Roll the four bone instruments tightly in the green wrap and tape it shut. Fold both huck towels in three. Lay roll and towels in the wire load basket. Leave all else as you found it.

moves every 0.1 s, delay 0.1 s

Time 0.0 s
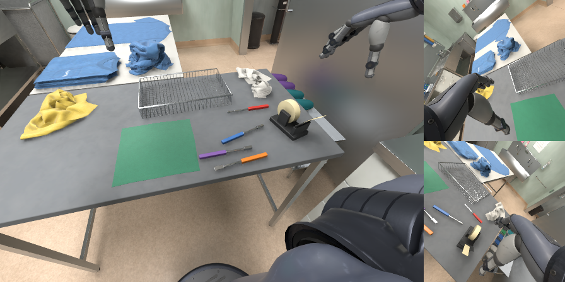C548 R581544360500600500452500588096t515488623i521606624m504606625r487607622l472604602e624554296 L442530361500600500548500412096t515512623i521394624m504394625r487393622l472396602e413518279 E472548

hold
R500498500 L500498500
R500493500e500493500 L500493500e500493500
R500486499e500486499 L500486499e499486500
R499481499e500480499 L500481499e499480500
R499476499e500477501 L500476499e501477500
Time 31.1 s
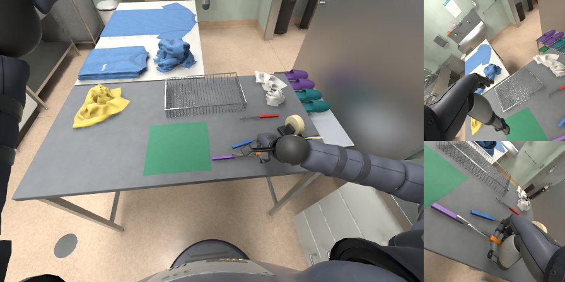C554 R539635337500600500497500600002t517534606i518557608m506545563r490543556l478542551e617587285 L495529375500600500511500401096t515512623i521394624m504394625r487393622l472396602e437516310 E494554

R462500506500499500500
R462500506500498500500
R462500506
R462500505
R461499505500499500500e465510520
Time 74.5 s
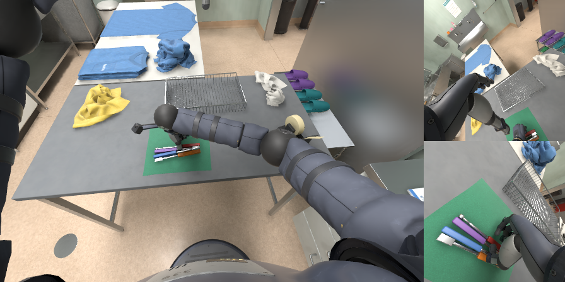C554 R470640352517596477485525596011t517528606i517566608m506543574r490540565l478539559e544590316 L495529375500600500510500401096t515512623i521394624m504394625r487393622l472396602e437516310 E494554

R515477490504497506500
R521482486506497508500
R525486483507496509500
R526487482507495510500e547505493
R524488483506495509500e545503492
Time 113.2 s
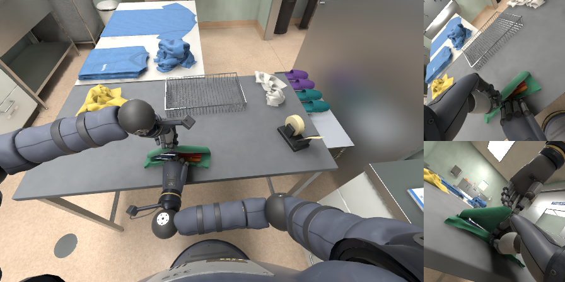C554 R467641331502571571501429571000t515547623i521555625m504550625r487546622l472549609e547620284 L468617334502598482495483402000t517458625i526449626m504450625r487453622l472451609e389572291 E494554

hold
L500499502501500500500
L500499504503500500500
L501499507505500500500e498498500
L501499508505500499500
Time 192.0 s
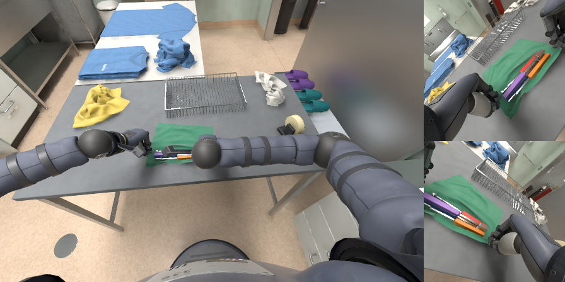C554 R494636336500600502503498600000t516542625i521553626m504547625r487547621l472549609e574591313 L441636340504600501474502403009t514466624i523443627m504443625r488441622l472441609e371572265 E494554

R499500499 L500499493501497500500t500506500i499491499r500493500l500492500
L500500493501497500500i499496499l501495500
R500501499 L500499493500498501500t501500500
R500501500 L499499493500498501500
L500499493500497500500t501499500i499501500
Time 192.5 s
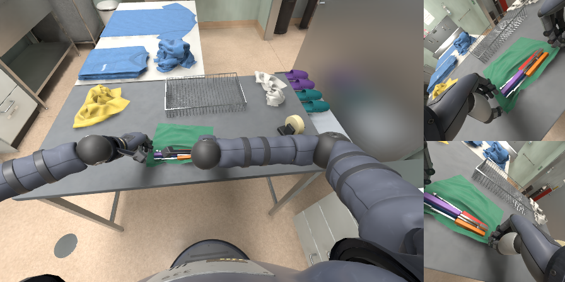C554 R494636336500600502503498600000t516542625i521553626m504547625r487547621l472549609e574591313 L441635337503600502479503402028t515475624i522432625m504433625r488432622l473431609e370572263 E494554

R499500499 L500500494501497500500
L500501494
L500502495500499501500
R500501500 L501504496
R500501500 L501506497
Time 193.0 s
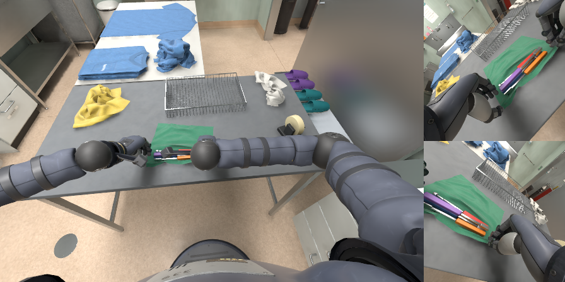C554 R494637336500600502503498600000t516542625i521553626m504547625r487547621l472549609e574591313 L440635334502600503482503402026t515474624i521433625m504433625r488432622l473430609e370573262 E494554

L501507498
R499500499 L501507499
L501507500
L500507500
R500500500 L500506500
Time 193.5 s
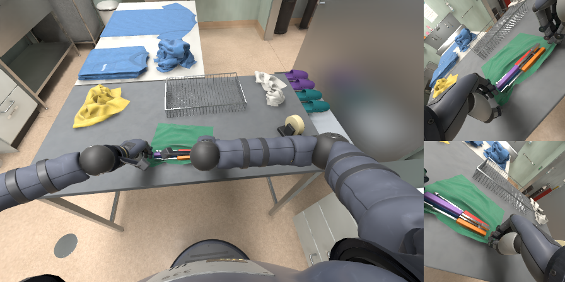C554 R493637336500600502503498600000t516542625i521553626m504547625r487547621l472549609e573592313 L441639333502600503483503402026t515474624i521433625m504433625r488432622l473430609e371575261 E494554

R500500499 L501505500
R500500499500501500500 L501503500
hold
hold
L500500500
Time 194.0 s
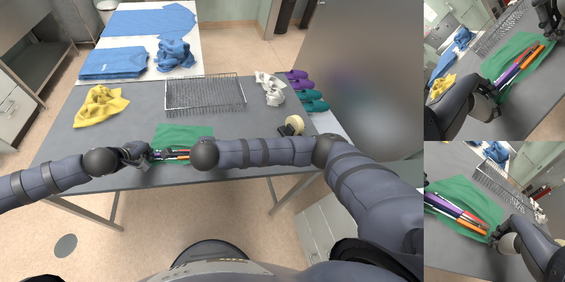C554 R493637335500600502504498600000t516542625i521553626m504547625r487547621l472549609e573592313 L441641333502600503483503402026t515474624i521433625m504433625r488432622l473430609e371575262 E494554

L500501500
R500500500 L500502500
L500502500
L500502499
L500502499
L500502500
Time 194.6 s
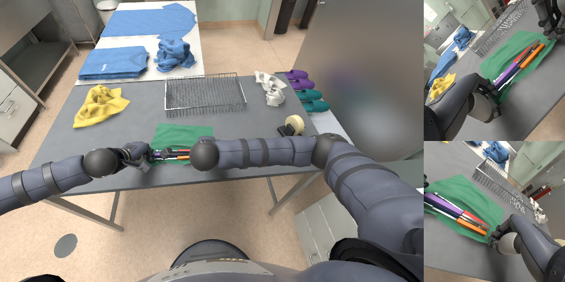C554 R493637335500600502504498600000t516542625i521553626m504547625r487547621l472549609e573592313 L441642333502600503483503402026t515474624i521433625m504433625r488432622l473430609e371576261 E494554

hold
L501501500
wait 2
Lt500496500i500503500m500504500r500504500l500504500
Li500504500m500505500r500505500l500505500
L500501500t500496500i500504500m500505500r500505500l500505500
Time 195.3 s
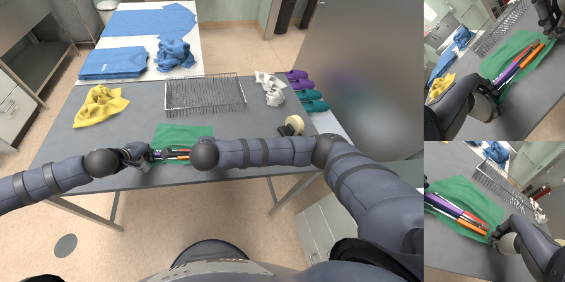C554 R493637335500600502504498600000t516542625i521553626m504547625r487547621l472549609e573592313 L441643333502600503483503402024t515473624i521434625m504435625r488434622l473432609e371576262 E494554

Lt500496500i500504500m500505500r500505500l500505500
Lt500496500i500504500m500505500r500505500l500505500
Lt500496500i500504500m500505500r500505500l500505500
Lt500495500i500505500m500505500r500505500l500506500
Lt500495500i500505500m500505500r500505500l500506500
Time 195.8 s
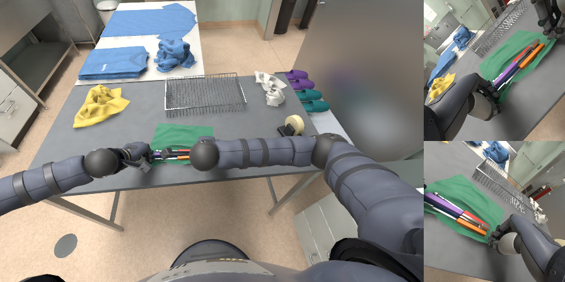C554 R493637335500600502504498600000t516542625i521553626m504547625r487547621l472549609e573592313 L441642333502600503482503402012t515469624i521440625m504443625r487442622l473440609e371576262 E494554

Lt500495500i500505500m500506500r500505500l500506500
Lt500494500i500505500m500506500r500505500l500506500
L500502500t500494500i500505500m500506500r500505500l500506500
Lt500494500i500505500m500505500r500505500
Lt500493500i500506499r500504500
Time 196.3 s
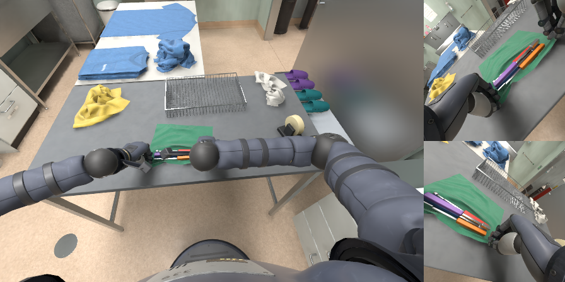C554 R493637335500600502504498600000t516542625i521553626m504547625r487547621l472549609e573592313 L441642333502600503482503402000t515463625i521448626m504451626r487449622l472450610e371576262 E494554

Lt500492499
L499503500t500491499
L499503500t501492497m501502498
L499502500t501488496i499507498m501504498
Lt502483495i499510497
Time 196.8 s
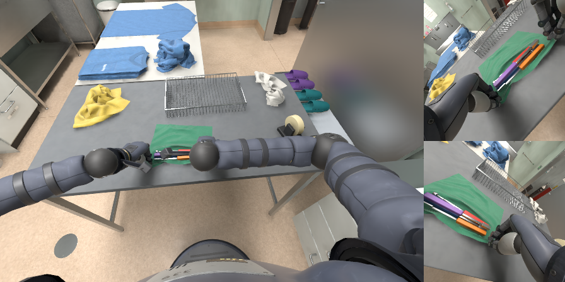C554 R493637336500600502504498600000t516542625i521553626m504547625r487547621l472549609e573592313 L441642333502600503482503402000t514461626i521449626m504452626r487453622l472451610e371576262 E494554

Lm500504498
hold
hold
hold
L499503500t502485495
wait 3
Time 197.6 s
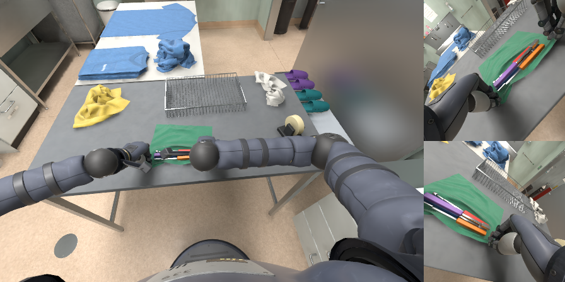C554 R493637335500600502504498600000t516542625i521553626m504547625r487547621l472549609e573592313 L441642333502600503482503402000t514458626i522452625m503452626r487453622l472451610e371576262 E494554

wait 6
L499501500t503479492i499509496m501505497
L499500500t503474490i498512495m501507497
L500499501t503474489m501507496
L500497501
L501496501500500499500t505475490
L501495501i500513494
L500495501
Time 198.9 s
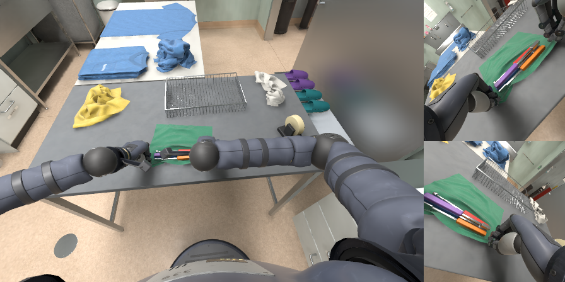C554 R493637335500600502504498600000t516542625i521553626m504547625r487547621l472549609e573592313 L441641333503600503483503402000t511456625i519452625m503452626r487453622l472451610e371576262 E494554

L500496502
L501497503
L501497503
L500497503t504500499i504500500m501498499r500497500l500496500
L500497503
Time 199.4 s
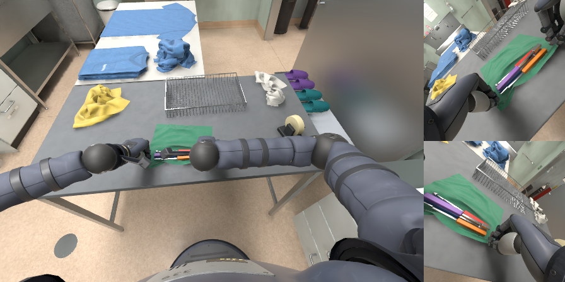C554 R493637335500600502504498600000t516542625i521553626m504547625r487547621l472549609e573592313 L441639335503600503483503402000t512456625i518450625m503451626r487452622l472451610e371575262 E494554

L500497503i503500500r500497500
L500497503t503492497i500505498m501502499
L500497503t502494499i500503499m501501500
L500497503t502495499
L501498502m500501499
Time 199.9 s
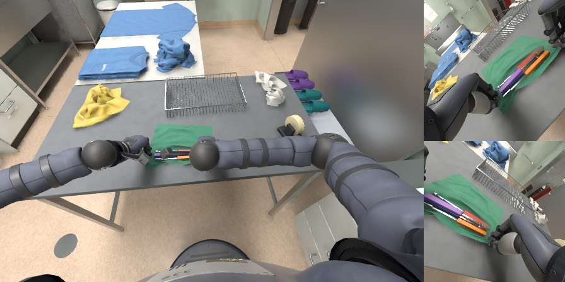C554 R493637335500600502504498600000t516542625i521553626m504547625r487547621l472549609e573592313 L441638336503600503483503402000t513457624i521449625m504449626r487449622l472447610e371575263 E494554

L501499501t501497499i500502499m500501499
hold
hold
L500500500
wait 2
Lt501497498
hold
Lt501496498
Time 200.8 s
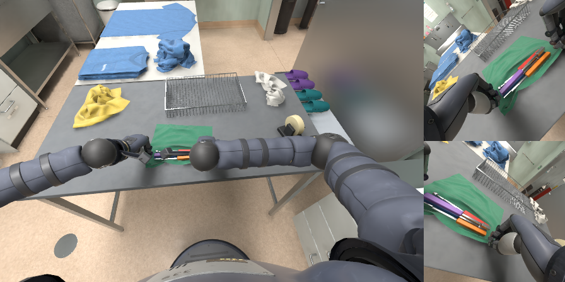C554 R493637335500600502504498600000t516542625i521553626m504547625r487547621l472549609e573592313 L442637337503600503483503402000t514457624i522449625m504449625r487449622l472447610e372575264 E494554

Lt501496499
R500500500500499500500 L500499500500499500500t501501500i500497501m500496500r500495500l499495500
R500500500500499501500 L500499499t501515501i502484502m500485501r500485501l499489501
R500500500499499501500 L500498499500498501500t501525501i501479501m500473502r500476500l499480501
R500500500499498501500 L500498499500497501500t500524500i499481500m500482500l501479500
R501500500500498502500 L500498499499497500500i498486499m500487499
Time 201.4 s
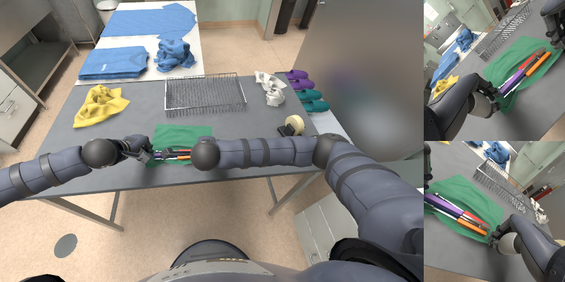C554 R493637335499600501502499600000t516542625i521553626m504547625r487547621l472549609e574592313 L441637336502600503485503401028t515474625i523433627m504430627r487431622l471432611e372575264 E494554

R501500500500498502500 L500498499499498500500r500494500l501492499
R500500500500498502500 L500498500500498501500t501502500r500497500
R500499500500498502500 L500498500500497501500i500499499
R500500500500498502500e505496501 L500498499499497500500
R500500500499498501500 L499498499499497500500
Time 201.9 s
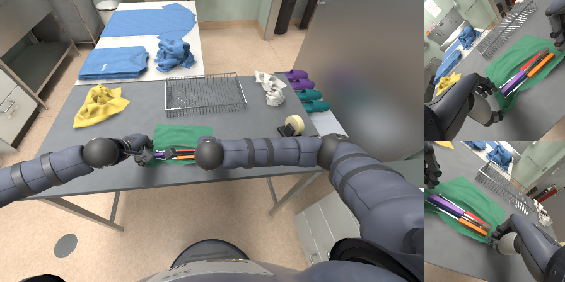C554 R493637335496600501498499600000t516542625i521553626m504547625r487547621l472549609e577591313 L441636336501600502490502401047t515484624i521423625m504422625r487422622l472421610e372575265 E494554

R500500500499498501500 L499498499499497501500
R500500500500498502500 L500498499
R501500500500498502500 L500497499500498500500
R501500500500498502500 L500498499500497500500
R500500499499498502500 L500499499499497501500
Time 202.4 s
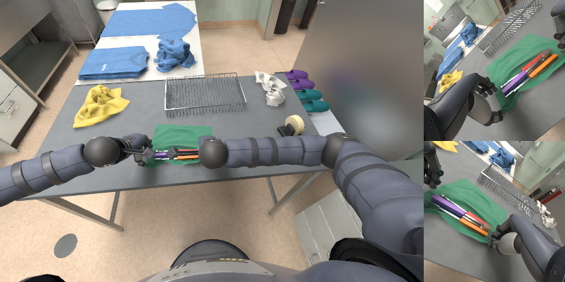C554 R493637336493600500495499600000t516542625i521553626m504547625r487547621l472549609e579590312 L441635336501600501494501400047t515484624i521423625m504422625r487422622l472421610e373575265 E494554

R500500499499498502500 L500500499499497501500
R500500500500498501500 L500500499500497500500
R500500501500498501500 L501501499500497500500
R501500500500498502500 L500501499499497500500
R501500500500498502500
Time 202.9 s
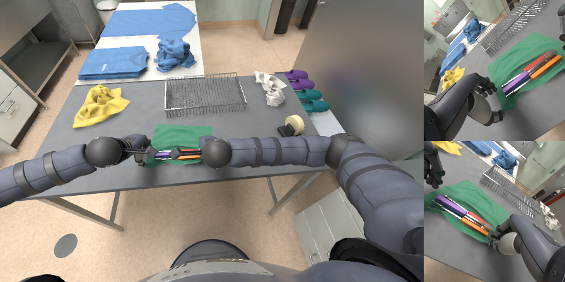C554 R493637336490599499491500600000t516542625i521553626m504547625r487547621l472549609e582590312 L441635335500600500500500400047t515484624i521423625m504422625r487422622l472421610e374576266 E494554

R500500500500498502500 L501501500500498500500
R500499500499498502500 L501501499500497500500
L500501499500497500500
R500500500500498501500 L500501499500497500500
R500500500500498502500 L500501499499497500500
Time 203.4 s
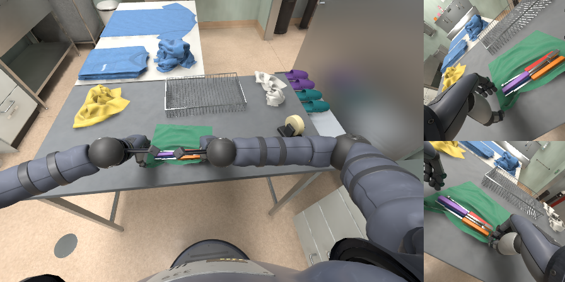C554 R493637335487599498488501599000t516542625i521553626m504547625r487547621l472549609e584590311 L441635335500600499505499400047t515484624i521423625m504422625r487422622l472421610e374577267 E494554

R501500500500498502500 L501501499499497500500
R501499501500498502500 L501501499500497500500
R500500500500498502500 L501502499500498500500
R500500500500498502500 L500503499500498500500
R500500500499498502500 L500505500
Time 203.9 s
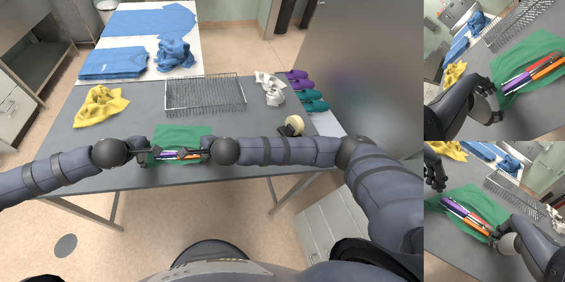C554 R493637335483599497484500599000t516542625i521553626m504547625r487547621l472549609e587590310 L441636334500600499510499401047t515484624i521423625m504422625r487422622l472421610e375579267 E494554

R500500500499498501500 L500507500
R500500500500498501500 L500508500
R500500500500498502500 L500507500
L501506500
R501500500500499501500 L501505500
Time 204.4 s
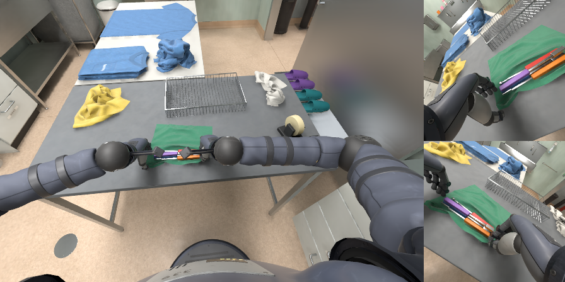C554 R493637336481598496480500598000t516542625i521553626m504547625r487547621l472549609e589589309 L441640334500600499511499401047t515484624i521423625m504422625r487422622l472421610e376580267 E494554

R501500500500499501500 L500504500
hold
L500501499
hold
hold
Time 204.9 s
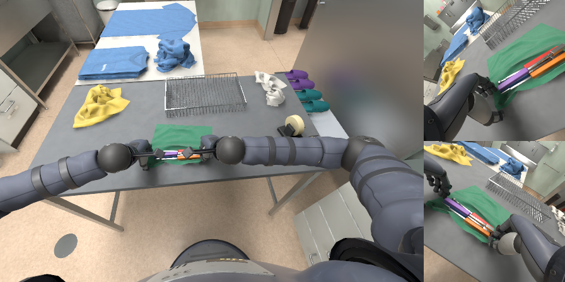C554 R493637336480598496479500598000t516542625i521553626m504547625r487547621l472549609e589589309 L442641334500600499511499401047t515484624i521423625m504422625r487422622l472421610e376581267 E494554

hold
L500501500
L500502500
hold
L500501500
L500502500
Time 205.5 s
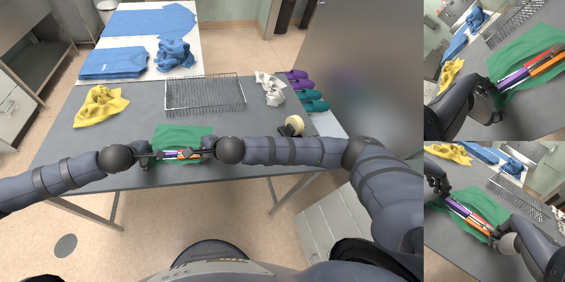C554 R493637336480598496479500598000t516542625i521553626m504547625r487547621l472549609e589589309 L441642334500600499511499401047t515484624i521423625m504422625r487422622l472421610e376581267 E494554

hold
L500501500
L500501500
hold
L501501500
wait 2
